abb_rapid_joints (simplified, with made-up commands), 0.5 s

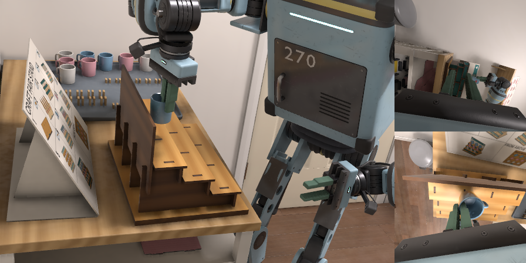R joints 108 28 -80 90 88 -102 75, 521 -143 237, -2 -4 -100, -24 -97 5, 5. L joints 59 50 -122 124 -80 -80 24, 309 137 58, 90 -43 1, -1 0 100, 24. Torso joints 462. Base. Camera 1331 519 724, -72 -51 -46, -62 77 12
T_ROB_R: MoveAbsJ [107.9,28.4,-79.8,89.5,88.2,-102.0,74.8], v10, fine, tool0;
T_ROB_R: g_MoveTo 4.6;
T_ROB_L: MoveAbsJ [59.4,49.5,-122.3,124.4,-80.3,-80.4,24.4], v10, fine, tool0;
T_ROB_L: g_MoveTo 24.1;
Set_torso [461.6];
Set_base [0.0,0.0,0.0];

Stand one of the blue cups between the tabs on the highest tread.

T_ROB_R: MoveAbsJ [105.9,19.1,-81.7,77.8,84.7,-98.8,77.2], v150, fine, tool0;
T_ROB_R: g_MoveTo 0.1;
T_ROB_L: MoveAbsJ [59.3,49.6,-122.4,124.2,-80.4,-80.3,24.6], v10, fine, tool0;
